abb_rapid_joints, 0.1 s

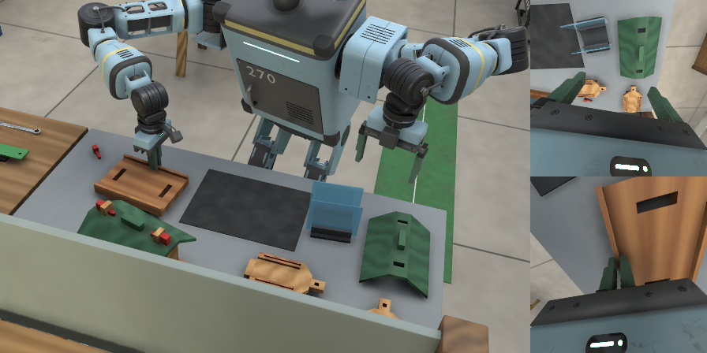R joints 116 40 -102 112 -92 79 -26, 452 -167 41, -1 0 -100, 99 13 -1, 8. L joints 16 118 21 110 120 -91 28, 390 422 278, 0 0 -100, 0 100 0, 110. Torso joints 431. Base. Camera 1329 632 1022, -67 -35 -65, -51 86 6
T_ROB_R: MoveAbsJ [116.1,40.0,-102.5,111.6,-92.3,79.2,-25.8], vmax, fine, tool0;
T_ROB_R: g_MoveTo 7.6;
T_ROB_L: MoveAbsJ [16.4,118.0,20.9,110.1,120.2,-91.0,27.5], vmax, fine, tool0;
T_ROB_L: g_MoveTo 110.0;
Set_torso [431.1];
Set_base [0.0,0.0,0.0];

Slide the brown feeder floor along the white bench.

T_ROB_R: MoveAbsJ [115.8,35.3,-101.3,112.8,-92.3,79.8,-21.3], vmax, fine, tool0;
T_ROB_R: g_MoveTo 0.0;
Set_base [0.0,0.1,0.0];
